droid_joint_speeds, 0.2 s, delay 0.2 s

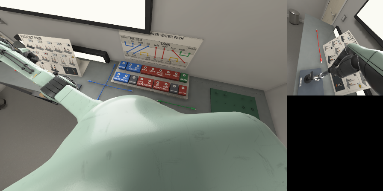R joints -40 67 42 -13 -75 20, 746 518 1122, 0 0 -100, 95 32 0, 0, tips 19 46 149, 23 63 151, 8 52 90, -13 48 80. Torso joints 683. Base. Camera 84 -21 1640, 38 -14 -91, -34 -94 0

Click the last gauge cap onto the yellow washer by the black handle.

[0.00, 0.00, -0.11, -0.01, 0.10, 0.03, 1.00, -0.001, -0.033, 0.013, -0.007, 0.027, 0.013, 0.000, 0.004, -0.010, 0.000, 0.000, -0.008, -0.001, 0.000, 0.000, 0.00]
